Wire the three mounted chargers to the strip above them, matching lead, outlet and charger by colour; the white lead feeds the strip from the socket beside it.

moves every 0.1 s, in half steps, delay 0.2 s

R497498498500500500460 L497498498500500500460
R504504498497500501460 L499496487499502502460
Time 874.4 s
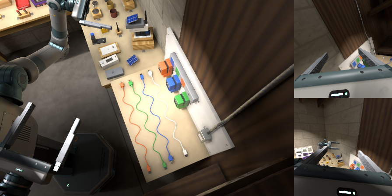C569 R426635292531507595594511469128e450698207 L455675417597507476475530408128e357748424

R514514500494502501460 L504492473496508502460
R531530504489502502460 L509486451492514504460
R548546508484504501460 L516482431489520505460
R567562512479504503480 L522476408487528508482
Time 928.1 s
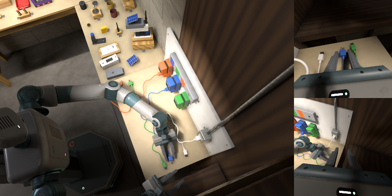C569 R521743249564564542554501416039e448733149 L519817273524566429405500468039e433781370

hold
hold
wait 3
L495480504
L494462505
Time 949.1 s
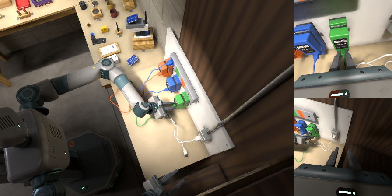C569 R522743249564564542554501416039e448732148 L528801351572563528536500407019e426765398

L497496501
hold
R497498505 L496496499
R493498517498498499500 L488494497
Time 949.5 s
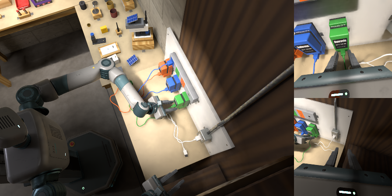C569 R521743249564564542554501416039e448732148 L527800350572563528536500407039e426765398

R486498531498494499500 L476486493
R476498554498488499500 L459474489
R466498574500484500500 L445460484
R457498599500480500500 L437438486500502500500
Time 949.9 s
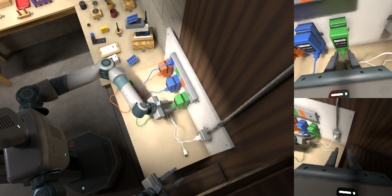C569 R520743252563564543556500417039e449732150 L525799350572563528536500407039e426765399

R453498615500476500500e557488558 L432418493
R448498626500474500500 L435398504499504502500
R445498630500472500500 L437384510499506502500e491426535
R444498631499472502500 L441376515499506502500e488398538
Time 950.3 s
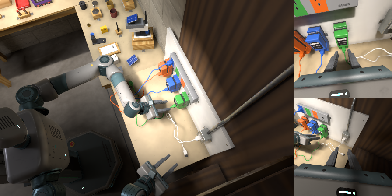C569 R514743268558565550565500424039e457731157 L515789347573563527535500406039e425761402

R444498631497472501500 L443374517500506500500e485388536
R444498631498472499500 L442376521502506501500e481400535
R443498630500472500500 L440380527499506502500
R443500630500472500500 L436390541499506502500
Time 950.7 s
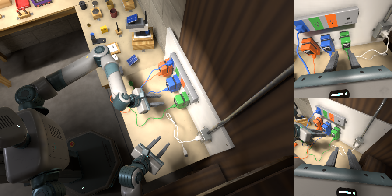C569 R505743290549565558577499436039e468728170 L506769350574563524531500405039e423747408

R444496629500472500500 L433396556499506502500
R444498629500472500500e545494608 L428416574500506500500
R444500629500474500500e539492609 L424436591500508500500
R444500629500474500500e534490613 L425460603
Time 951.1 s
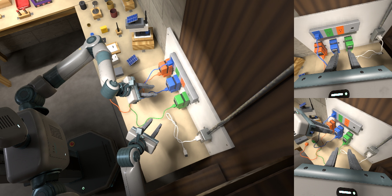C569 R495743315537566565587499451039e479727192 L494749358574564521527500404039e414732419

R443498630500472500500 L426476612499506502500
R444498629500472500500 L429488614501506503500e373506587
R443500626500472500500 L431494615501506503500
R444500624500472500500 L431496615500506500500
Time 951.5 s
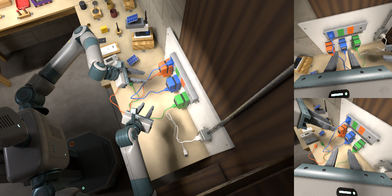C569 R486744337526566570594499465039e485725211 L482743377575564518523500403039e395732434

R444498624500472500500 L431496615500506500500
R444500624500472500500e504500619 L431496615500506500500e360532549
R444502624500472500500 L432496614500506500500e361526541
R445516620500470500500 L436496609
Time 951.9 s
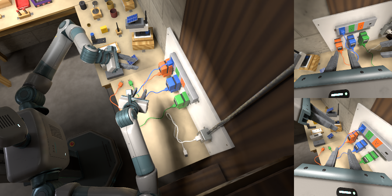C569 R478744356516567573598499479039e486725226 L472743394575564515520500402039e376734443

R446534611500468500500 L437496602500504500500
R451564593500466500500 L446496586502504501500
R458588573500466500500 L457496570502504501500
R468610546500466500500 L469498549
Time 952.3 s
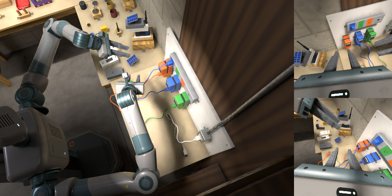C569 R469748377502568573600499497039e486726246 L461743413576564513517499401039e353738450

R479622524500468500500 L479496531500502500500
R484628506502470501500 L487496515
R487630498500472500500
R488630497500474500500
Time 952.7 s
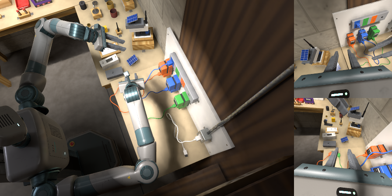C569 R464766385488568572599500517039e485739255 L456743422576564512515500401039e340738451

R487630501500478500500
R485624507500484500500
R487612513500488500500
R490590515
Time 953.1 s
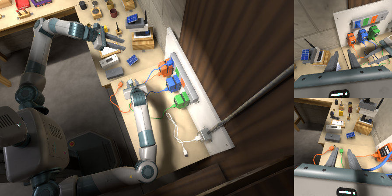C569 R462789385477568569595500532039e483755255 L455743422576564512515500401039e338738451

R491574513
R493550510
R494530505
R499514502
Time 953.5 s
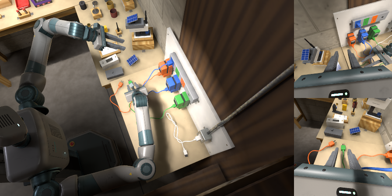C569 R460805388474568568593500536039e481766257 L455743423576564512515500401039e338738451

R498504499
hold
hold
hold
